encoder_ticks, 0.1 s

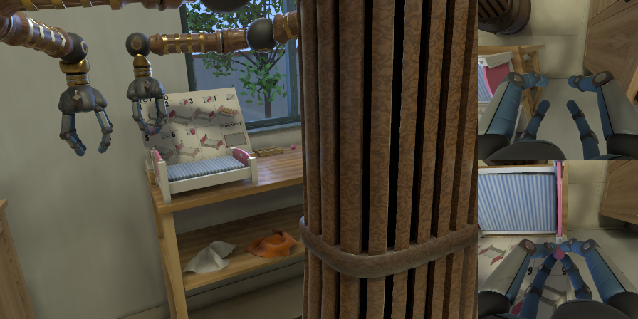R joints -24 80 -80 52 76 -92 32, 616 368 973, -1 0 -100, 73 68 -1, 18, tips 0 -18 179, 20 0 179, 0 20 179, -18 0 178. L joints 93 89 -99 117 84 -83 -22, 490 564 963, 0 0 -100, -69 73 0, 61, tips 0 40 178, 40 0 179, 0 -41 179, -40 0 178. Torso joints 344. Base. Camera -561 496 1144, 90 -34 -26, -38 -92 -8
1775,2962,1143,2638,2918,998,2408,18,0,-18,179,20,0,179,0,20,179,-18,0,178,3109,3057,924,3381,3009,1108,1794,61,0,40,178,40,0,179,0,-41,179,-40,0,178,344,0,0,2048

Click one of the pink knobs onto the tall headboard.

1769,2963,1144,2627,2913,1005,2403,3,1,-3,171,-4,2,164,3,-4,165,0,0,167,3109,3057,924,3381,3009,1108,1794,60,0,40,179,41,1,179,0,-40,179,-40,0,178,344,0,0,2048
